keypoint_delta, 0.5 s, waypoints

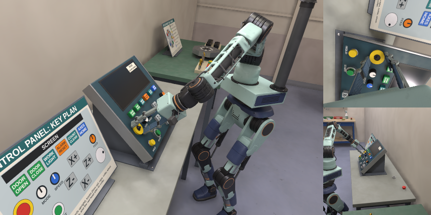R -29 520 816, -68 70 20, -73 -62 -30, 50. Base. Camera 1480, 4 47 88, 100 -9 0

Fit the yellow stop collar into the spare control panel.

R491510503494494497506504502 B500500500
